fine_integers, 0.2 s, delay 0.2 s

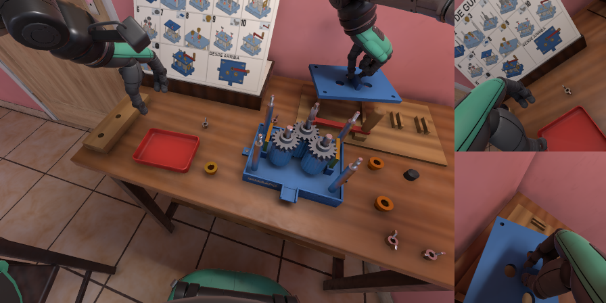R 661 -279 940, 9 -1 -100, -21 -98 -1, 0, tips 12 37 124, 17 57 126, 6 45 63, -10 42 56, -22 42 51. L 461 207 992, 0 -1 -100, -99 16 0, 57, tips 15 -10 124, 24 -82 125, 7 -82 125, -10 -41 66, -21 -39 59. Base. Head 6 46. Camera 142 8 1267, 58 8 -81, 11 -99 -2
66114,-27872,93968,-31179,3261,-1337,0,1234,3652,12364,1671,5653,12553,644,4485,6290,-1036,4160,5639,-2192,4184,5125,46120,20694,99243,20279,-23914,28,5715,1488,-1029,12443,2406,-8243,12546,651,-8245,12521,-987,-4056,6574,-2137,-3867,5932,0,0,0,1108,8036

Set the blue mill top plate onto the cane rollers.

63242,-25960,99422,-31181,3285,-1330,43,1961,6565,11059,2169,2709,10975,642,4486,6273,-1024,4351,5547,-2133,4114,5140,46061,20734,99252,20284,-23916,38,5728,1492,-974,12444,2405,-8261,12547,645,-8227,12525,-989,-4056,6586,-2073,-3880,5889,-3,0,3,1113,8035
